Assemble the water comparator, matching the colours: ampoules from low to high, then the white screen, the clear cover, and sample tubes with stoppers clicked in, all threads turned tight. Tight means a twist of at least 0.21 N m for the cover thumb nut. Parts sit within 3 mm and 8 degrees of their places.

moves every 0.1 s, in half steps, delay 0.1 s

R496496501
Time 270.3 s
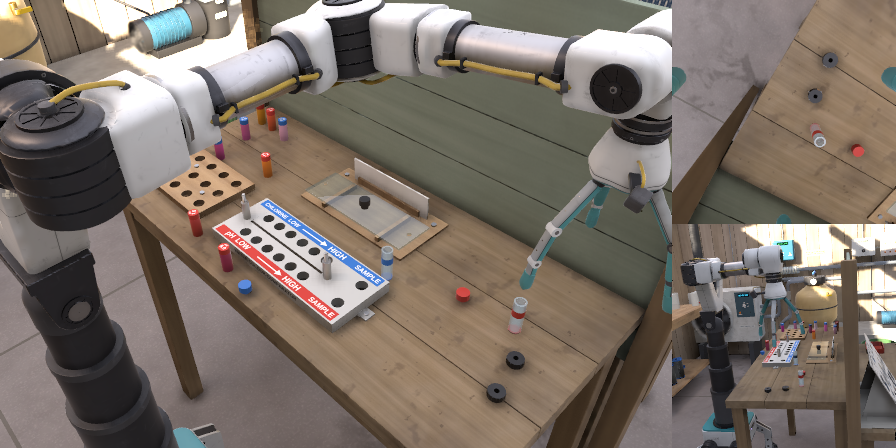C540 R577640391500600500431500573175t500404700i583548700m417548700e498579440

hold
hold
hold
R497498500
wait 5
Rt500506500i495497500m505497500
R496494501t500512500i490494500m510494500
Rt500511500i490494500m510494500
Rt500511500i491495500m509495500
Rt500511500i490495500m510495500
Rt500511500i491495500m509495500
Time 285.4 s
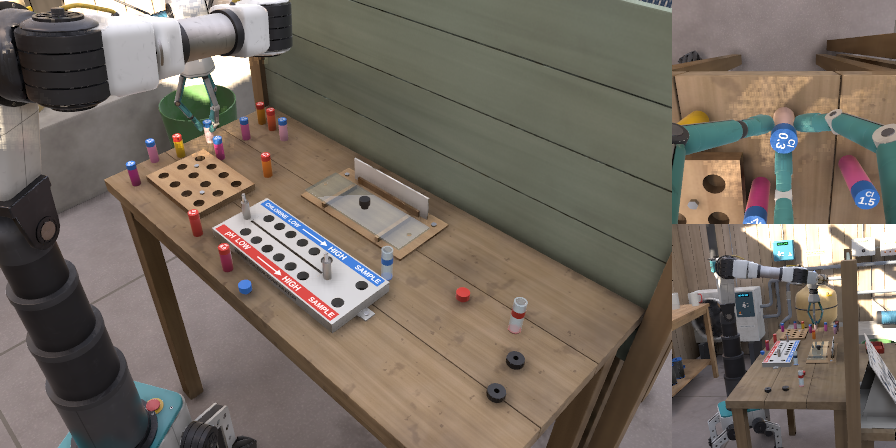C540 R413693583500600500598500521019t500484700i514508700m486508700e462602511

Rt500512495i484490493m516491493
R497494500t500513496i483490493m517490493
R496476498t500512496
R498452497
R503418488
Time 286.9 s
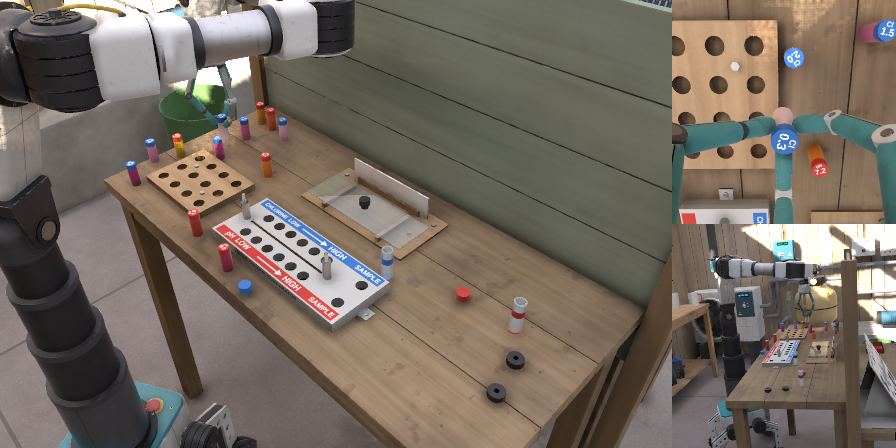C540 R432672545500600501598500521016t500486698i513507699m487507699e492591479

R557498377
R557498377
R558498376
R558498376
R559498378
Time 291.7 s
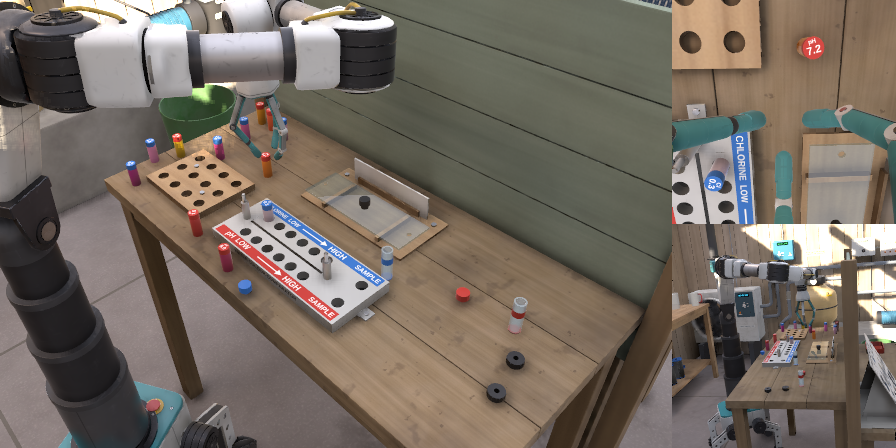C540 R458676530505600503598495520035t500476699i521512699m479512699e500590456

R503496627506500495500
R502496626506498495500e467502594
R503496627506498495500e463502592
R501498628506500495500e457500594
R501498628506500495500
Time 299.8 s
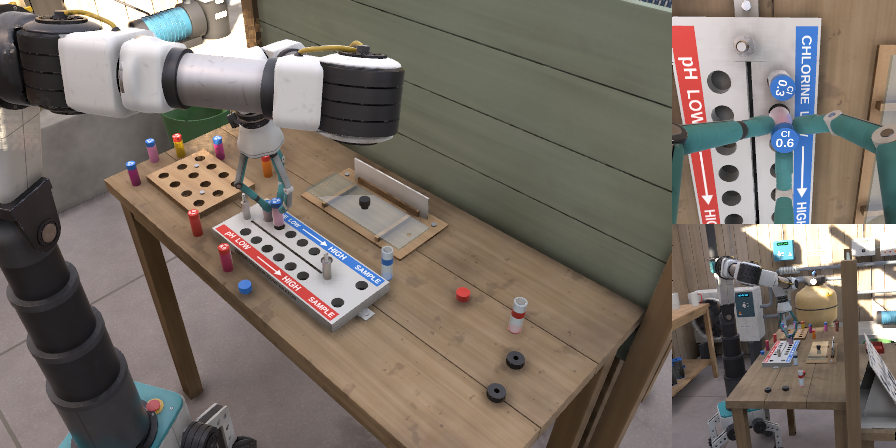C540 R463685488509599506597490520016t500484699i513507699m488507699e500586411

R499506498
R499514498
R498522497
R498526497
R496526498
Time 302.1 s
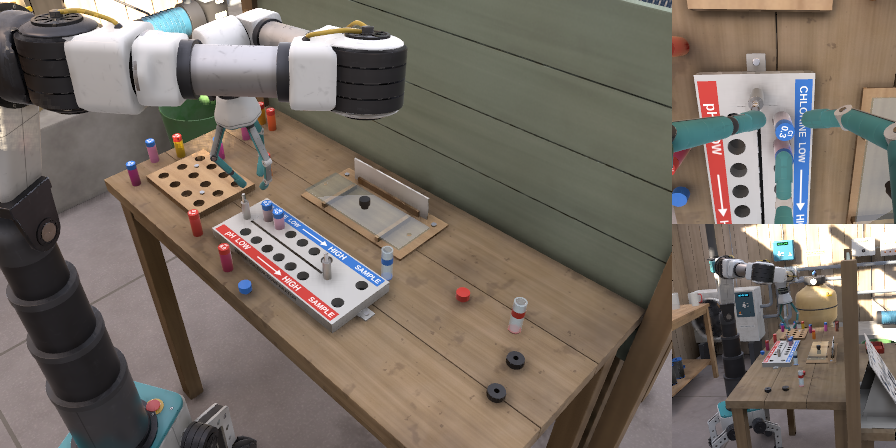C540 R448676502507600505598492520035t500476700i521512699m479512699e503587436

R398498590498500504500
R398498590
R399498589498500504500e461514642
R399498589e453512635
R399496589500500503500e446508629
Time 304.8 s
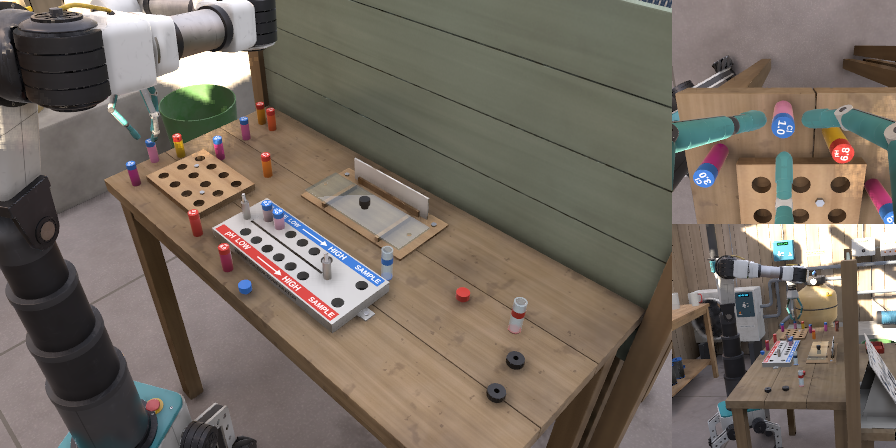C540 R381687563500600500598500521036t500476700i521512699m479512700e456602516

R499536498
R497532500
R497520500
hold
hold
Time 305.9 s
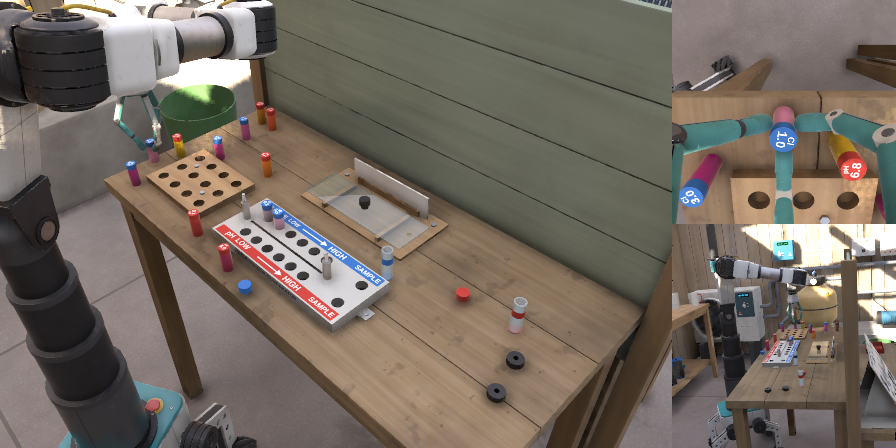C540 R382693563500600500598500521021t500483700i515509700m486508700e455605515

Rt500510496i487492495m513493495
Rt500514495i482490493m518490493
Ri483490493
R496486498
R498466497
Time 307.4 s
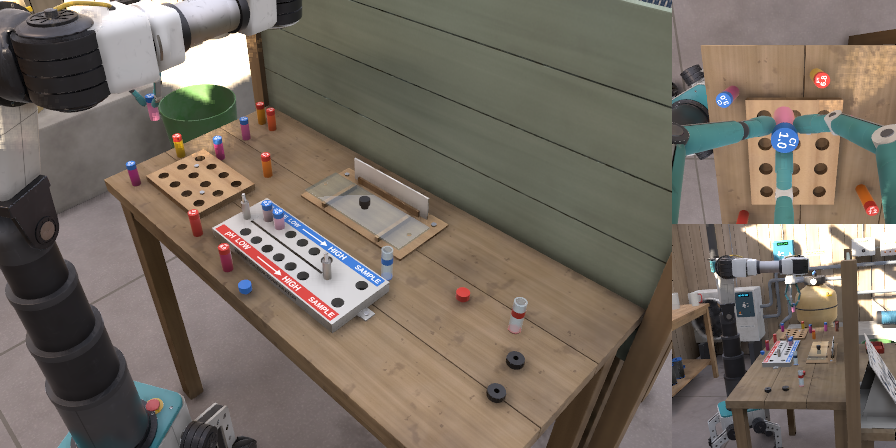C540 R393659552499600500598500521016t500485699i513508699m488507699e468588509

R599498403
R599498403
R599498403
R599498403
R599498403t500512496i483489493
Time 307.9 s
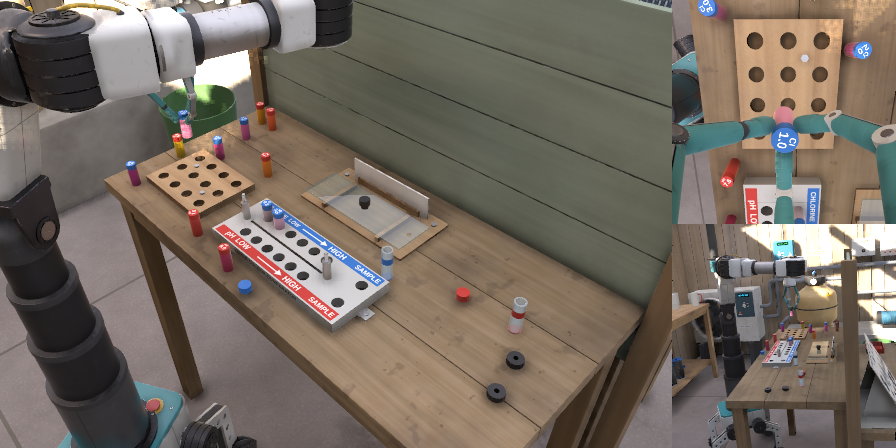C540 R418659529499600500598501521016t500485699i513508699m488507699e492588480

R600498404
R600498404e550486339
R600498404
R597498404
R599498403
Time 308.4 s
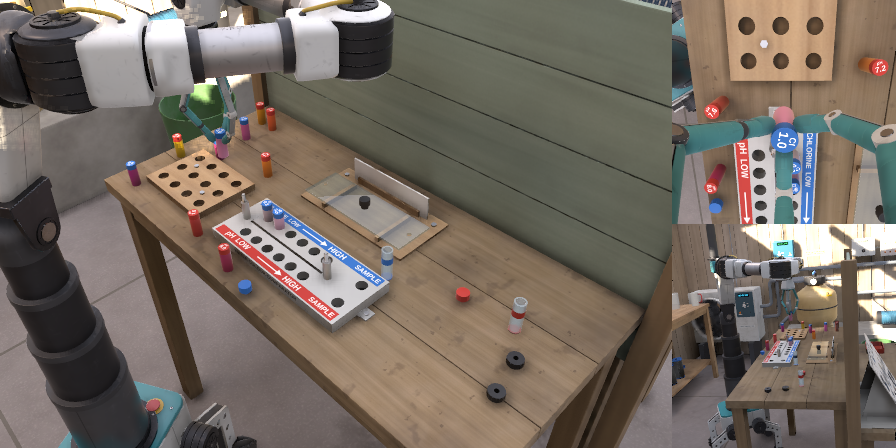C540 R440659509499600500598501521016t500485699i513508699m488507699e502585446

R599498403
R599498403
R597498404
R599502405
R583528420
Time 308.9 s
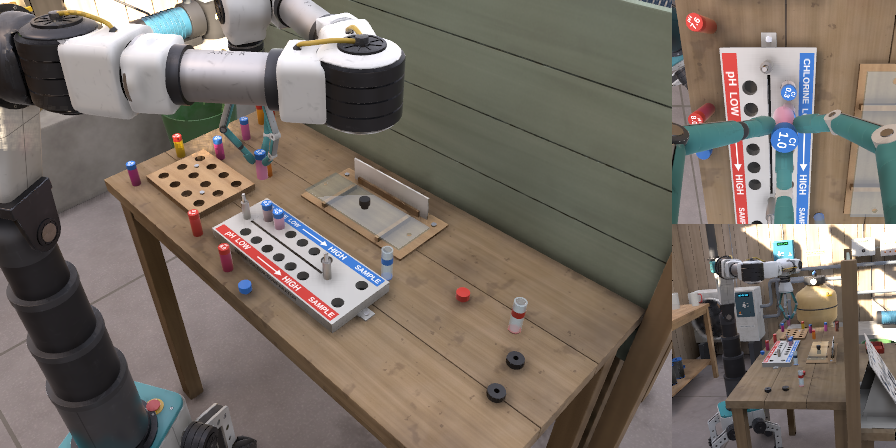C540 R460659490499600500598501521016t500485699i513508699m488507699e501584415

R555570447
R526604472
R508618491
R500604497
R496578498
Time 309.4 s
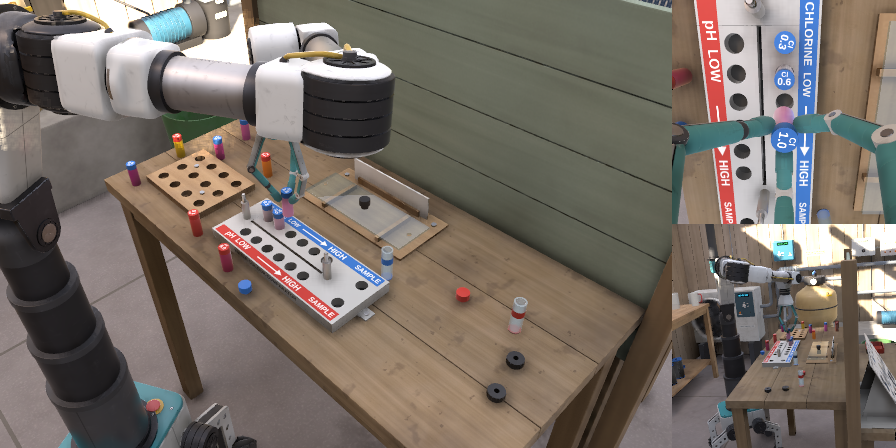C540 R469679481499600499598501521016t500485699i513508699m488507699e496582400

R496546498502500499500
R497520500
R497506500
hold
hold
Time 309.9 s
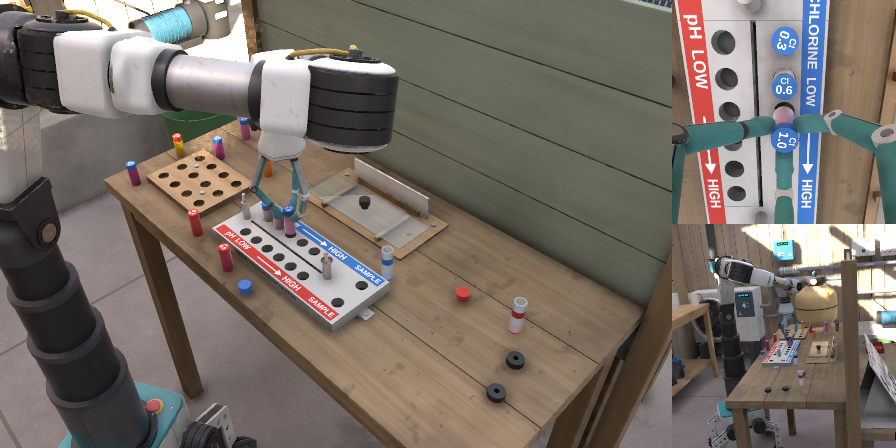C540 R469685481500600500598500521016t500485699i513508699m488507699e497583402

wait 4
R497496500
Ri482488492m516490493
hold
hold
R494504499500500497500
R493512501502500496500
R492520499502500496500
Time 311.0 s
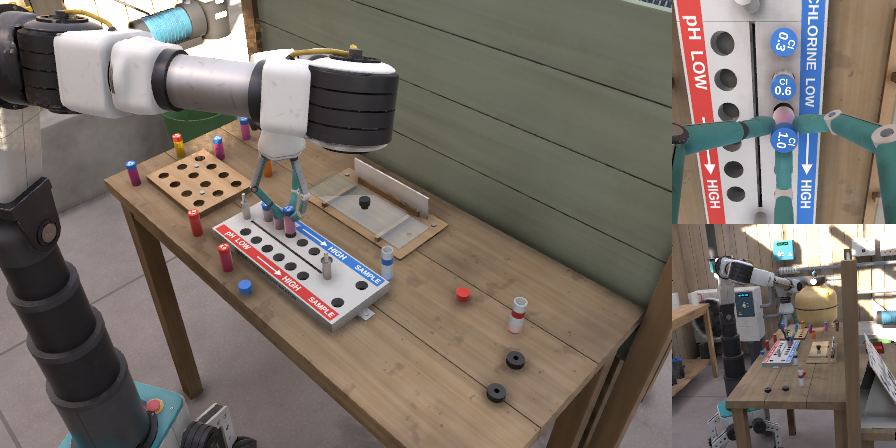C540 R469685481500600500598500521016t500485699i513507699m488507699e497583402

R494526499
R496528498
R496526498
hold
R497506500
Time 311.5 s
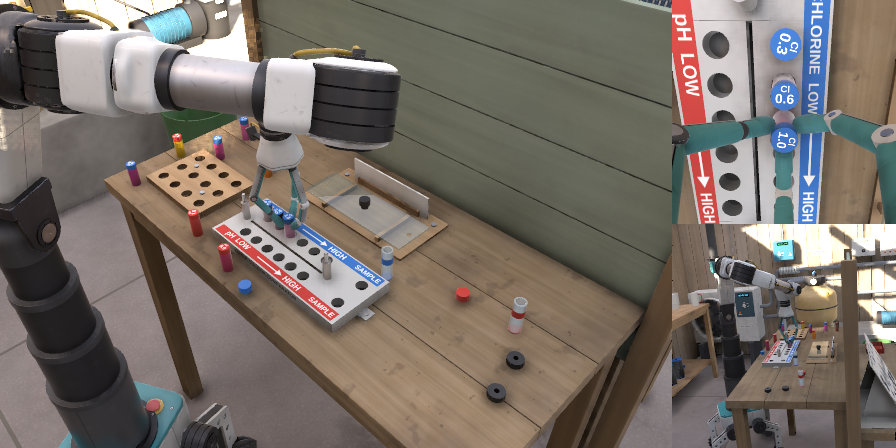C540 R469691481502600501598498521016t500485699i513507699m488507699e498584405

hold
hold
Rt500509497i487491494m512492495
R497496500t500503499i496497498m504497498
Rt500499500i501500500m500501500
R497490500t500499500i501501500m499501500
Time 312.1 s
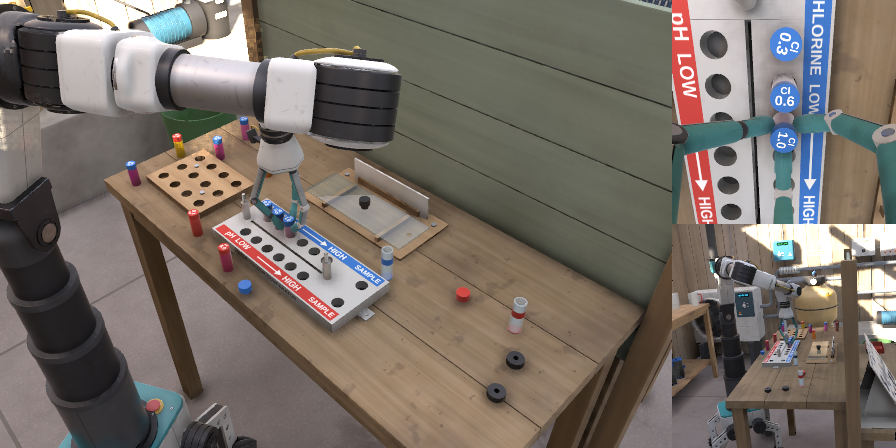C540 R469692481502600501598498521018t500484699i514508699m487507699e498584405

R496472498t500499500i501501500m499501500
R496448501t500498500i502501500m498501500
R491422515t500495500i505502500m494503500
R484410538t500494500i505503500m494504500
R474430574m495503500
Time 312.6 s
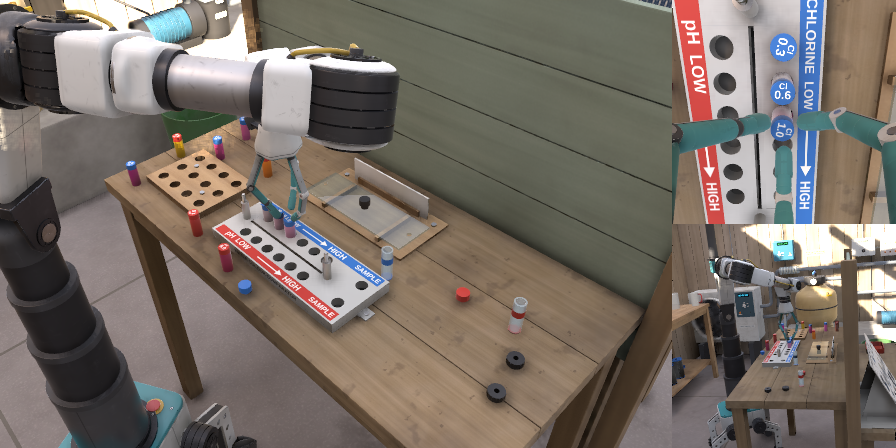C540 R468683483502600501598498521028t500479699i518510699m482510699e497583403

R464462607e530522613
R457486627t500499500i501501500e530520649
R453496635e519520658
R453496635500500500500e508516653
R452498634
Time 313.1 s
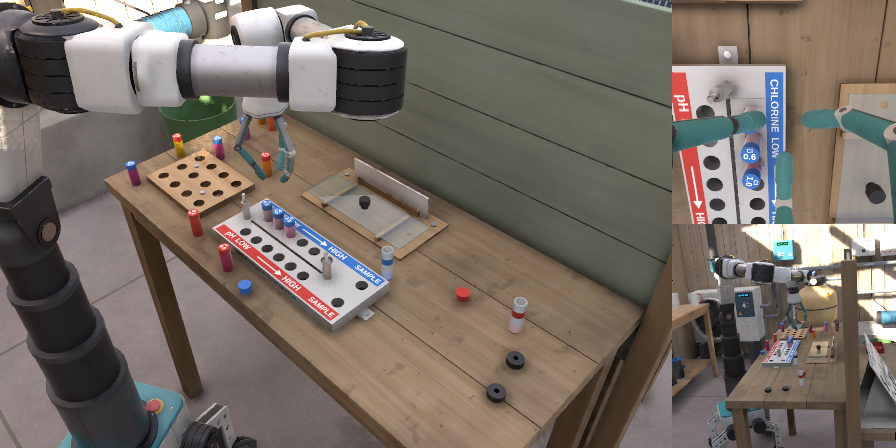C540 R460676509502600500598498521036t500476699i521512699m479512699e503587434

R452498634
R453498635
R453496635
R452496634
R452496634501500502500e455510624
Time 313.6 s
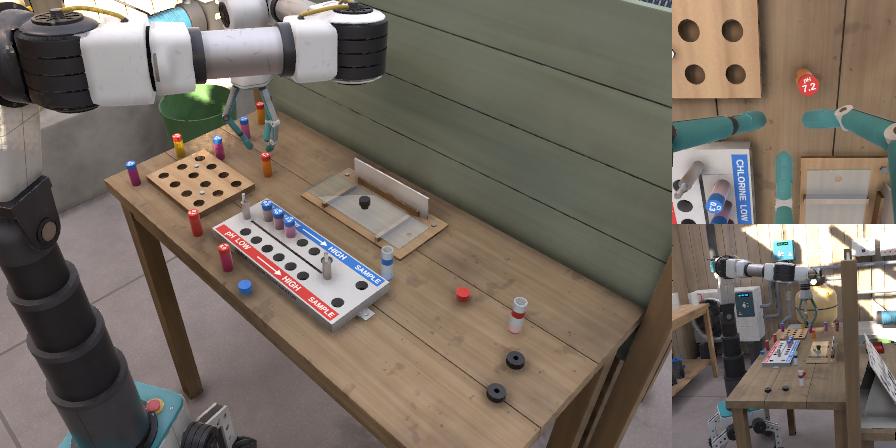C540 R452676535501600500598499521036t500476699i521512699m479512699e500590459

R454496632e448508619
R455496634e443504613
R454498632
R454498632
R454502630
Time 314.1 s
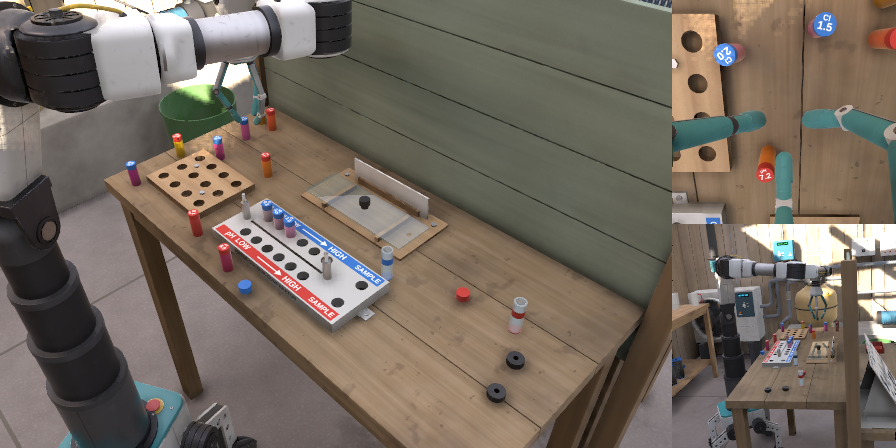C540 R441676567500600499598500521036t500476699i521512699m479512699e485592491

R460518615
R468536589
R481546553
R490542523503500500500
R496526505
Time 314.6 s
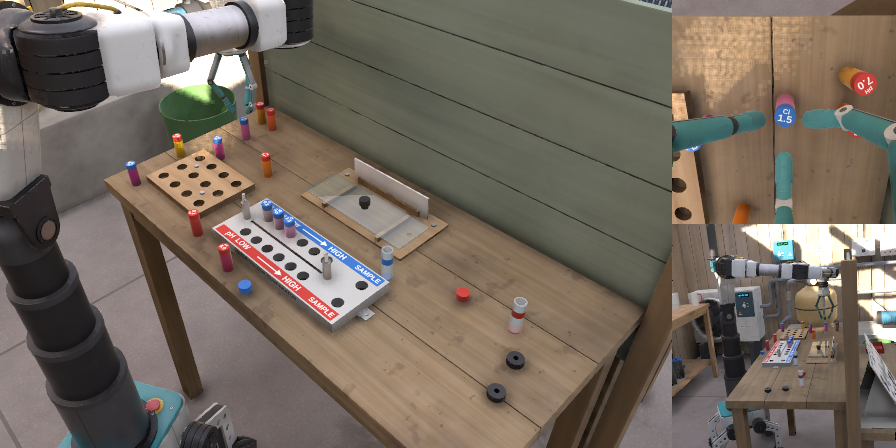C540 R436683585500600499598500521036t500476699i521512699m479512699e472596505

hold
hold
hold
hold
R498508497
R498518497
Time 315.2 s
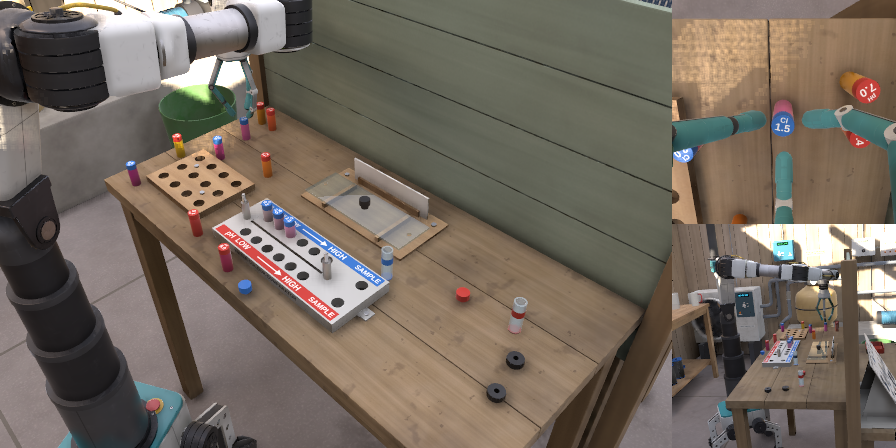C540 R436685585500600500598500521036t500476699i521512699m479512699e472598505

R498532497
R498536497
R498534497
R498526497
hold
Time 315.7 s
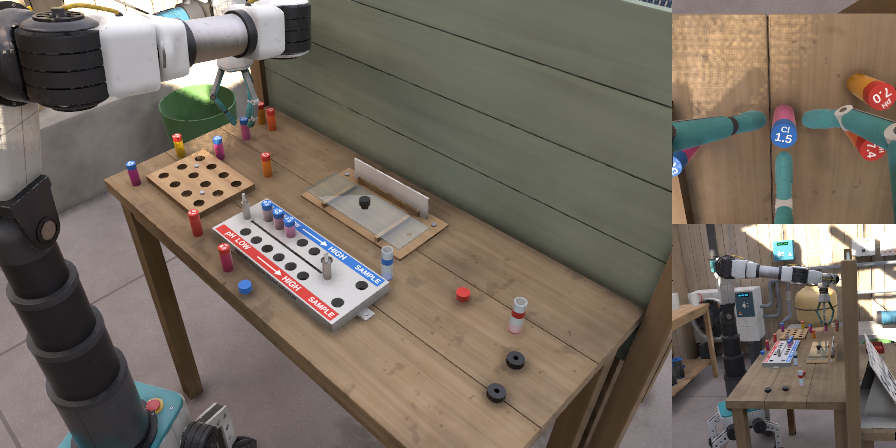C540 R436692585500600500598500521036t500476699i521512699m479512699e471600505

R497504500
hold
Rt500502500i498499500m502499500
Rt500507500i493496500m507496500
Rt500500501i499499500m501499500
Rt500504499i493496498m507496498
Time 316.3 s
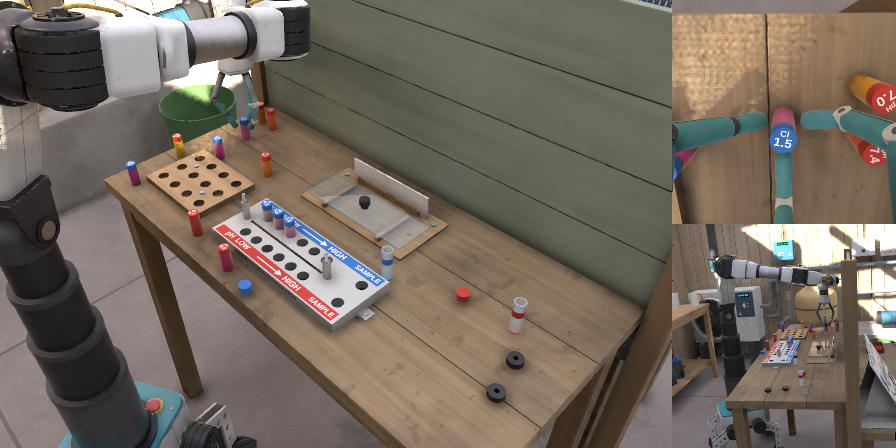C540 R436693585500600500598500521026t500480699i517510699m483510699e471601505

Rt500502500i498499500m502499500
Rt500504500i497498501m503498501
Rt500503501i498499501m502499501
Rt500501500i499500500m501500500
Rt500505498i493496497m507496497
Rt500510496i486492494m513492494
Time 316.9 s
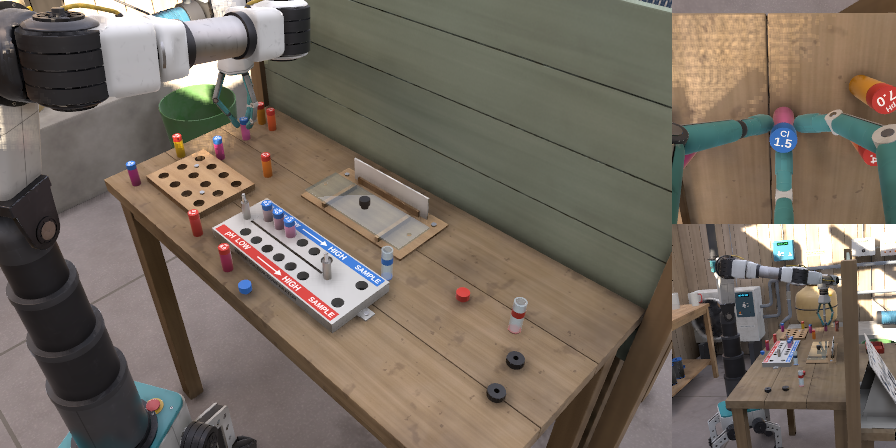C540 R436693585500600500598500521020t500483700i514508700m486508700e471601505

R498494497t500513495i483490493m516490493
R498476497t500512496
R496450498
R497412500i485490494
R497384500
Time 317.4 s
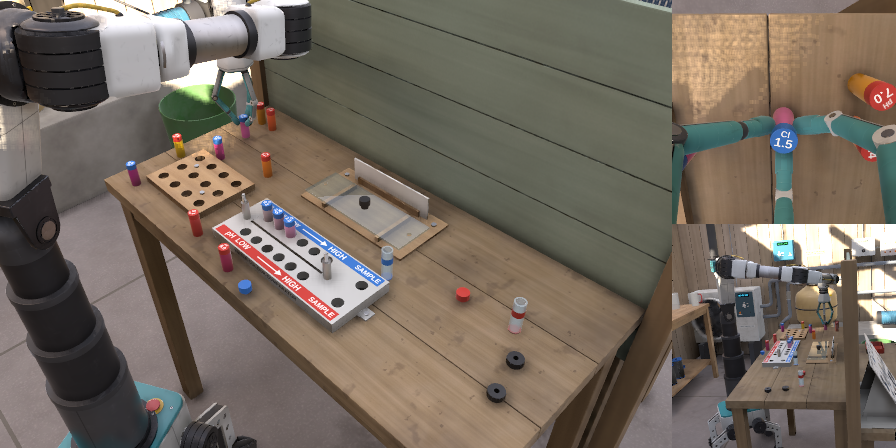C540 R436690585500600500598500521016t500485698i512508699m488507698e471600504

R499366498
R501364492
R509386463
R521416430
R536452396497500500500
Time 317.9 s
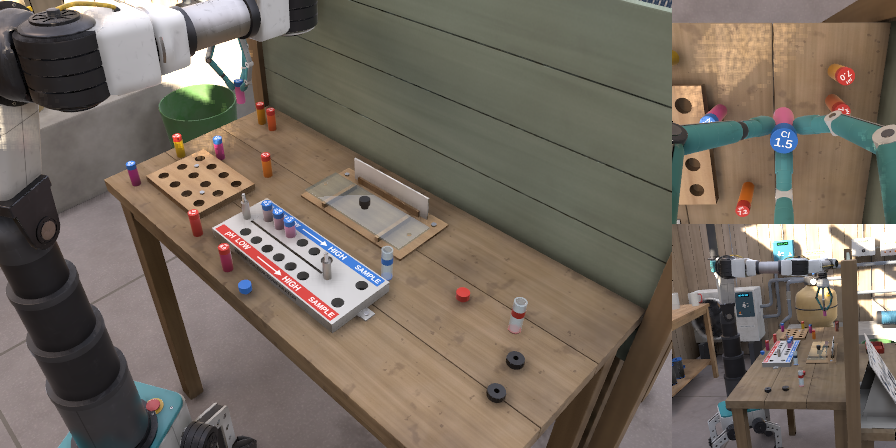C540 R436665584500600501598500521016t500485698i512508699m488507698e475588503

R542478378
R543492370
R544498367e571492383
R544498367e565492378
R544496367
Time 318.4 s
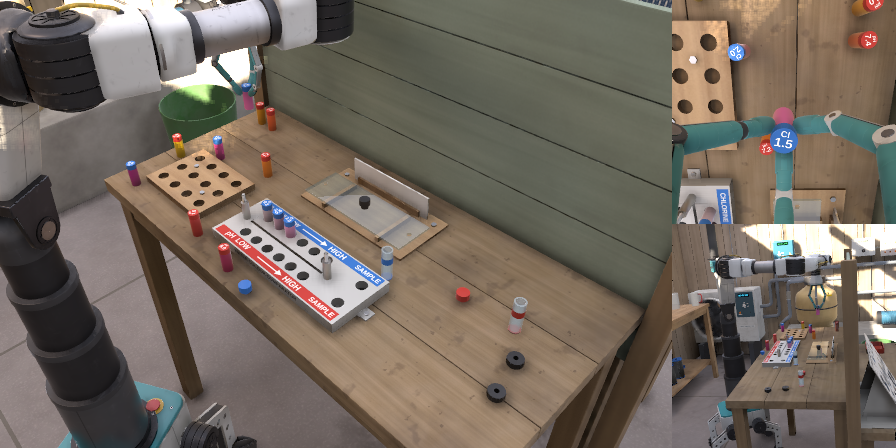C540 R446659556500600501598500521016t500485698i512508699m488507698e493585477

R542496368
R543498370
R543498370
R545498369i485489493m516492494
R544498367
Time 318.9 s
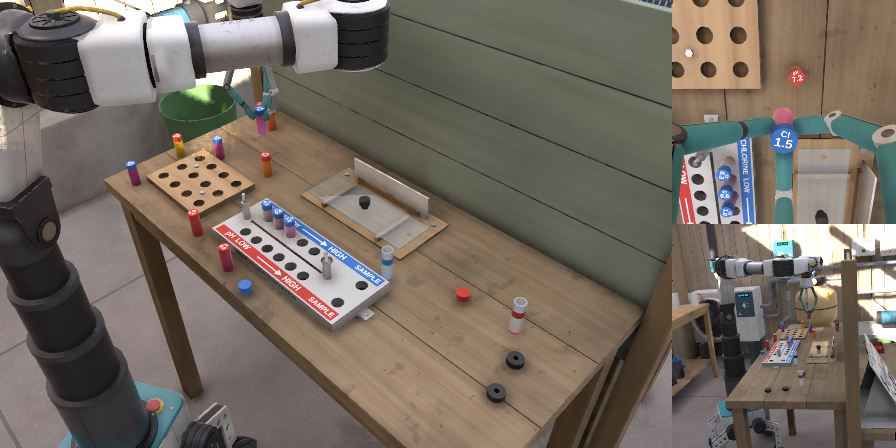C540 R456659528500600500598500521016t500485698i512508699m488507698e502585449

R544498367
R542498368
R543496370
R543496370
R543498370
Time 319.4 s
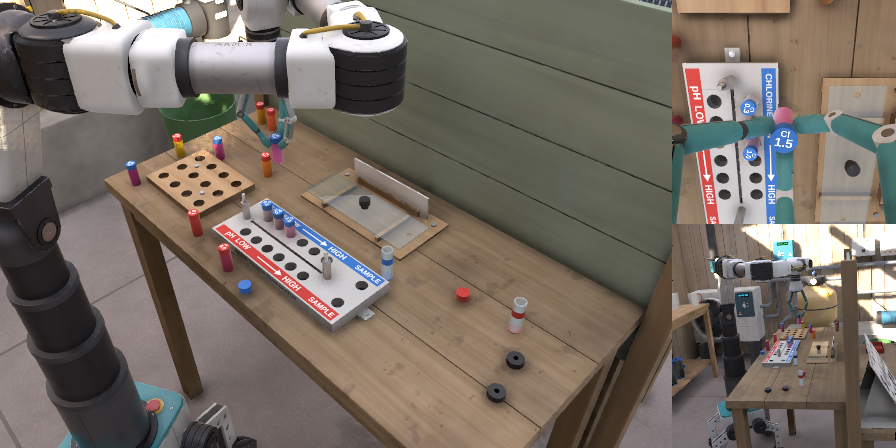C540 R466659500500600500598500521016t500485698i513507699m488508698e501583416

R543502370
R541514377m514491494
R528552409
R515590448e474502444
R505614481e497510490
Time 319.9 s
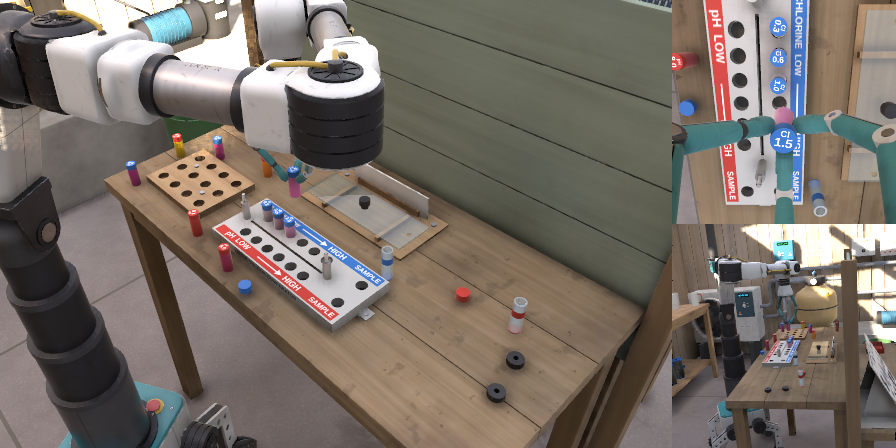C540 R475664476500600500598500521016t500485698i513507699m488507698e491581389

R500612497
R498588501
R497560500
R497532500
hold
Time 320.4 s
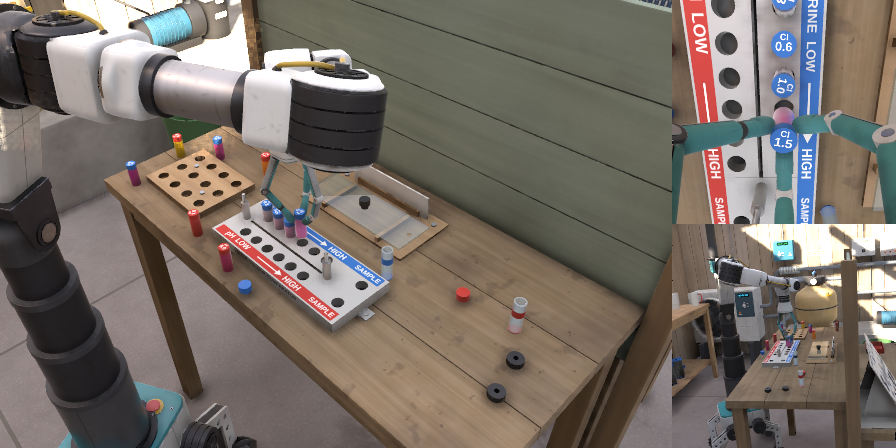C540 R475684474500600499598500521016t500485698i513507699m488507698e493582393

hold
hold
hold
R498506497
R496514498
R496522498
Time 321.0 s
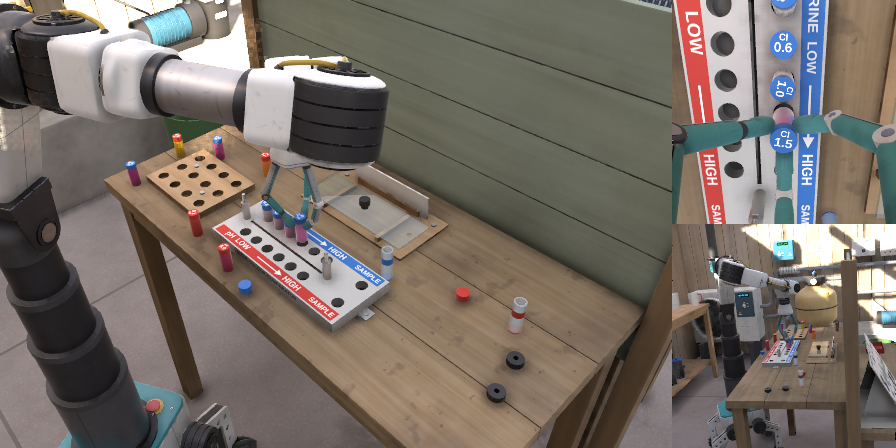C540 R475685475500600500598500521016t500485698i513507699m488507698e493582394

R497524500
R498524501
R497522500
R497514500
hold
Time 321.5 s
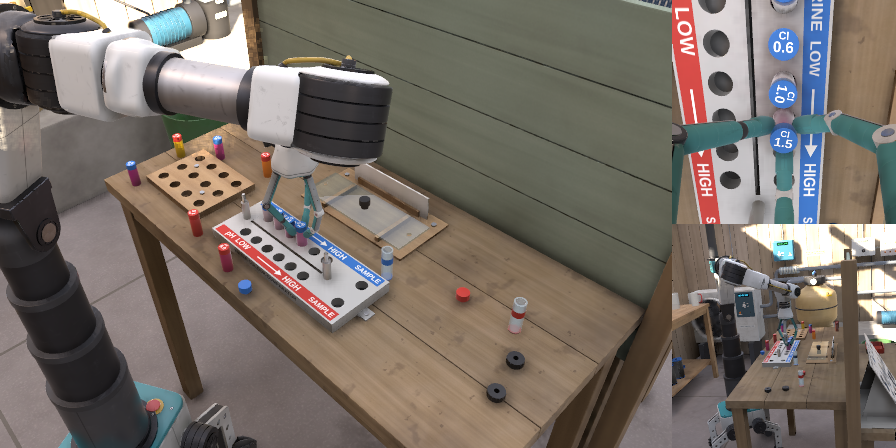C540 R475691475500600499598500521016t500485698i513507699m488507698e495583396

hold
hold
Rt500509497i488493495m511493496
R497496500t500503499i496497499m504498499
R497494500t500499500i501500500m499500500
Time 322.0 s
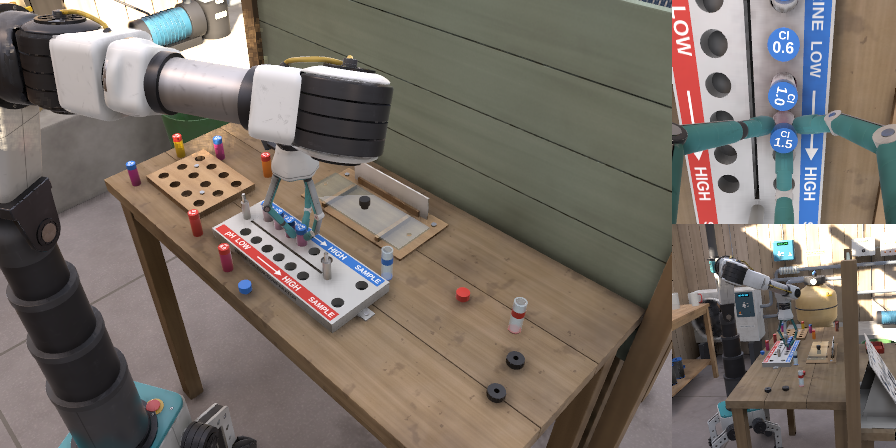C540 R475692474500600500598500521017t500484698i513508699m487508699e495583396

R497490500t500499500i501500500m499501500
R497474500t500498500i501501500m499501500
R496452501t500498500i502501500m498501500
R489424511t500495500i505503500m495503500
R479408529t500495500i505503500m494503500
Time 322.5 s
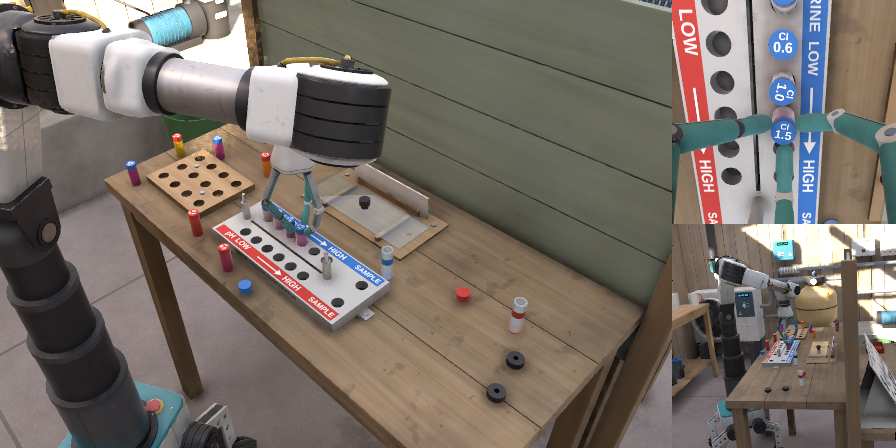C540 R475685475500600500598500521026t500480699i517510699m484510699e494582394

R461426561i504502500
R443458590t500498501
R431486610
R427496618
R426498616e530516652
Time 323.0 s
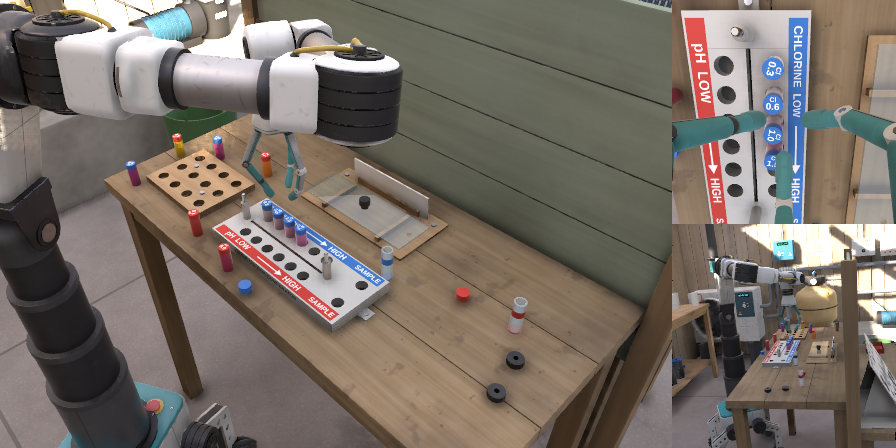C540 R464676493500600499598500521034t500476699i521512699m480512699e501585415

R423498616e518512650
R426496616m499500500e506510650
R426498616e496508645
R426498616503500500500
R425498615
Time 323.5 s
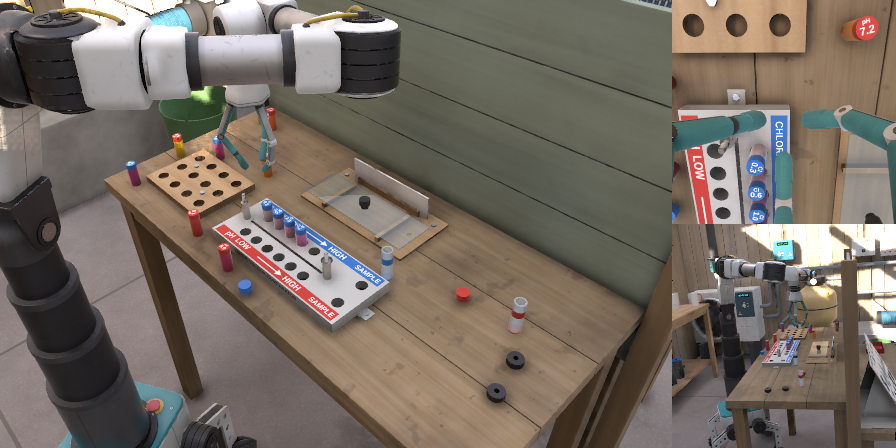C540 R449676518500600499598500521035t500476700i521512699m479512699e502588450

R425498615
R425498615
R426498616
R427496615
R427496615
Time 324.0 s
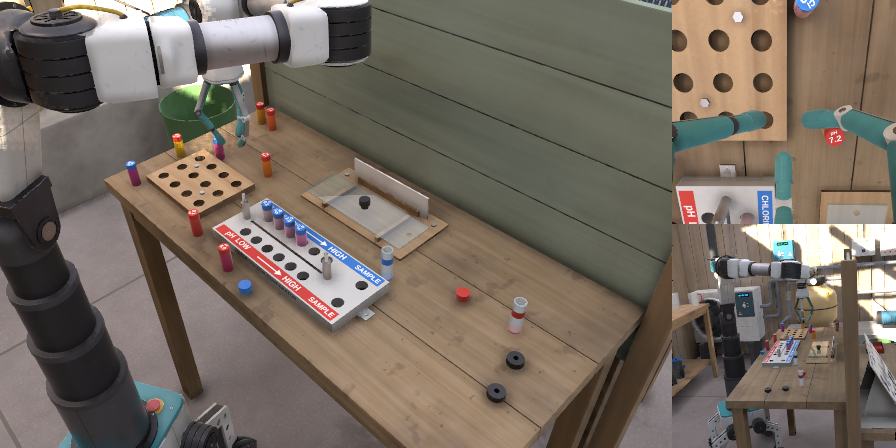C540 R435676541500600499598500521035t500476700i521512699m479512699e495590473

R428500609e434502607
R437520595e439510588
R453538572
R472546542
R486540518
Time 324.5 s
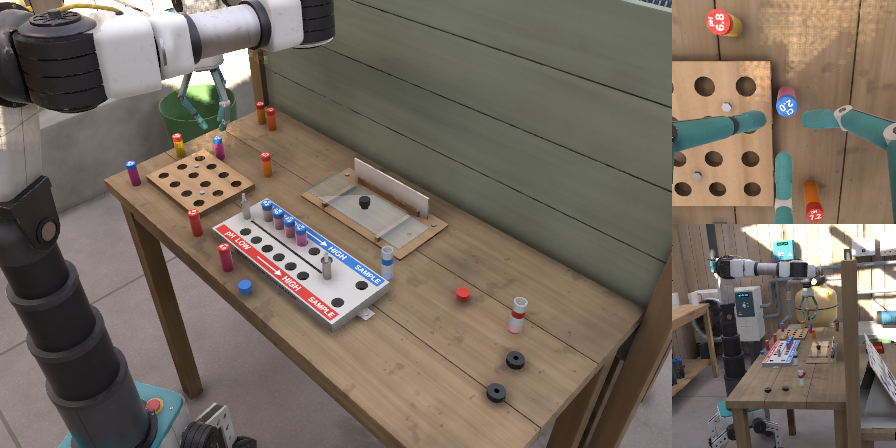C540 R423680562500600499598500521035t500476700i521512699m479512699e481592495

R495524504
hold
hold
hold
hold
R498508497
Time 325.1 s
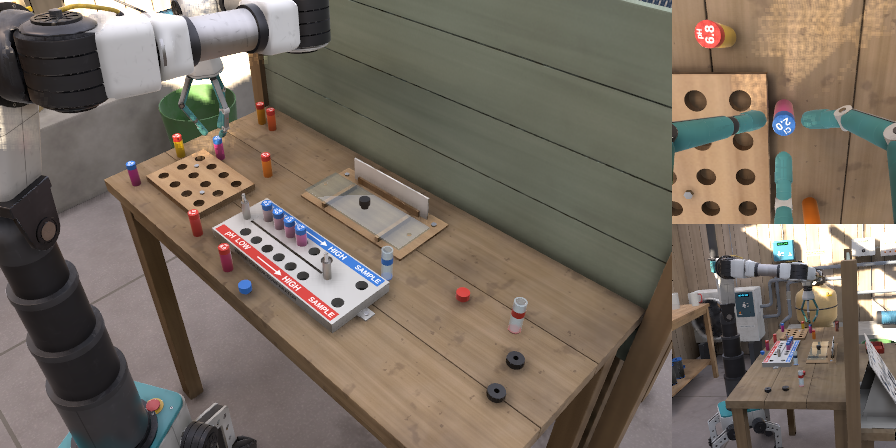C540 R422685563500600500598500521035t500476700i521512699m479512699e479595497

R498520497
R499534498
R499538498
R499536498
R498526497
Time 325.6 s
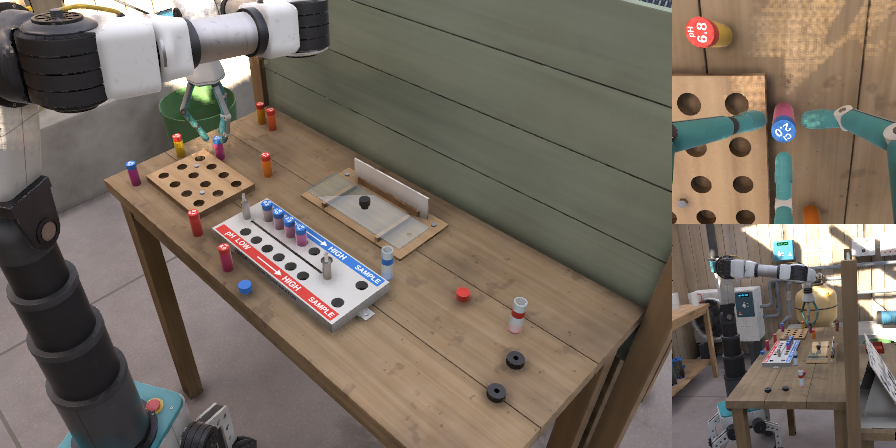C540 R422690563500600500598500521035t500476700i521512699m479512699e479598497

R497514500
hold
hold
Rt500503500i498499500m502499500
Rt500508500i493496500m506497500
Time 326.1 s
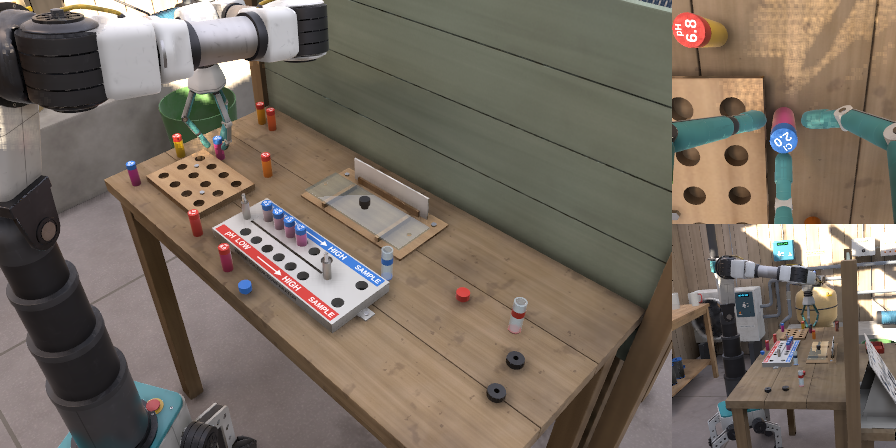C540 R422693563500600500598500521035t500476700i521512699m479512699e478599497

Rt500505500i492495500m509495500
Rt500505500i496498500m503498500
Rt500504500i497499500m503498500
Rt500505498i495497498m505498498
Rt500508497i488492496m512493496
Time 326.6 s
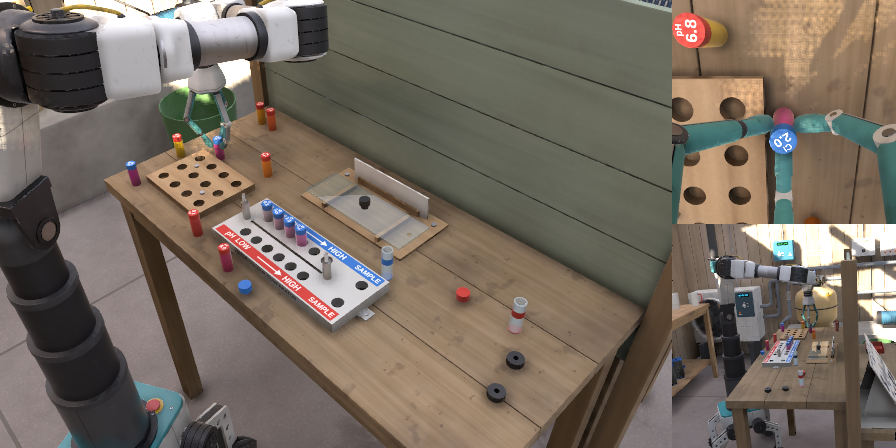C540 R422693563500600500598500521019t500484700i513508699m485508699e478599497

Rt500512495i483489493m517490493
R498494497
R498478497m515492494
R497452500
R497418500
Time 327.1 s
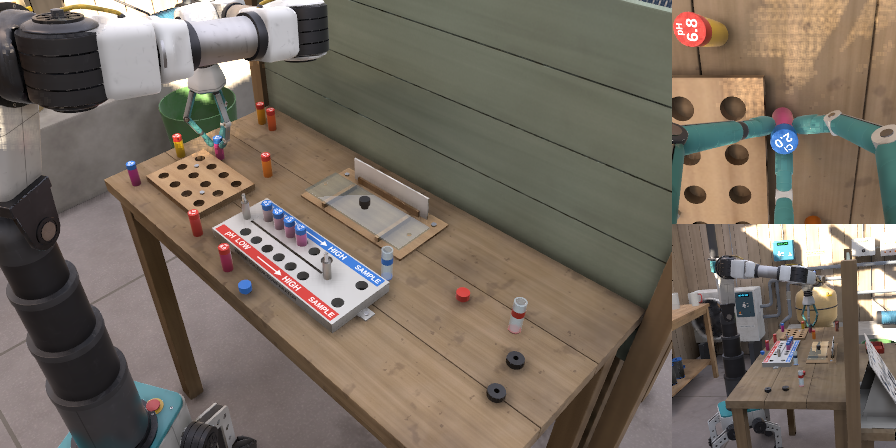C540 R422692563500600500598500521016t500485698i513507699m487508699e479598497

R497388500
R498370497
R499366493
R513384472
R531410445
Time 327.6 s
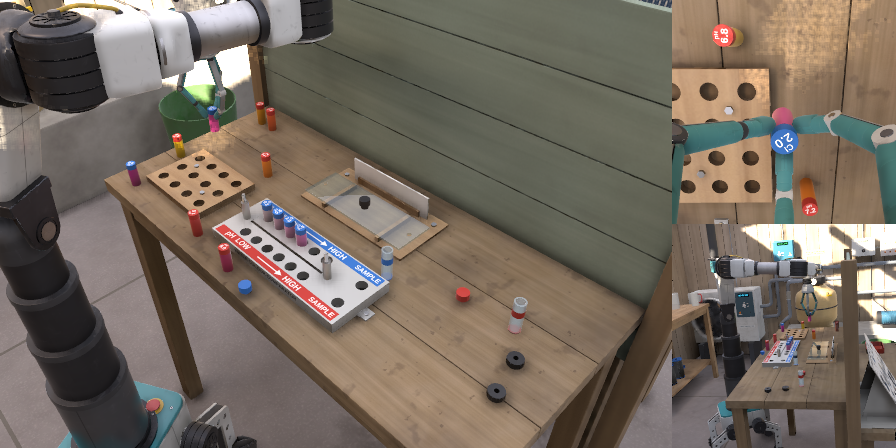C540 R422668562500600501598500521016t500485698i513507699m487508699e482587495

R549446416
R561474396
R567490387e562494388
R570498385e559492378
R569498383
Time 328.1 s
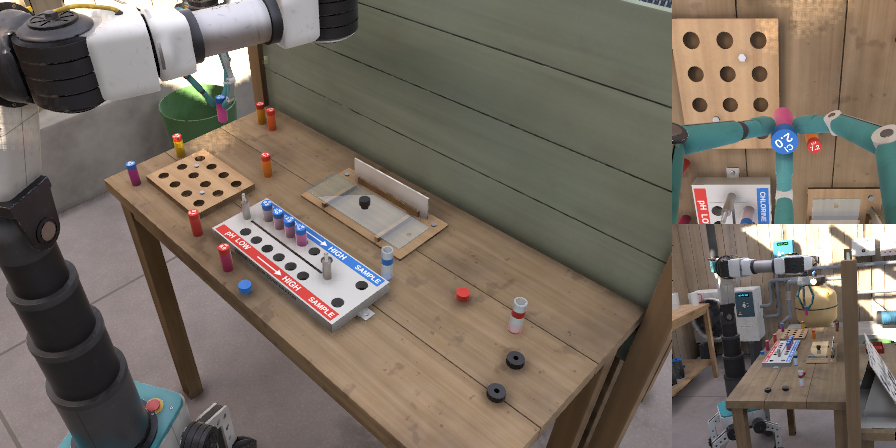C540 R434659544500600501598500521016t500485698i513507699m487508699e495583475

R567498384
R567498384
R568498386
R570498385
R569498383
